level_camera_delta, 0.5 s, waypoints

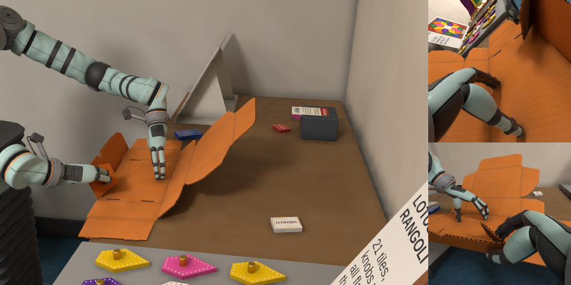R -268 513 1009, 15 62 77, 99 -7 -14, 24, tips 12 21 104, 18 58 105, 6 58 104. L -141 542 1133, 0 100 -2, -26 2 97, 80, tips 12 7 104, 18 -86 105, 5 -87 105. Base. Camera 556, 1 38 92, 100 -2 0

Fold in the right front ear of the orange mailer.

R501501500500500500508t500496501i499504501m498503501 L501506502502499501497t500500500i500501500m496506501 B500500500
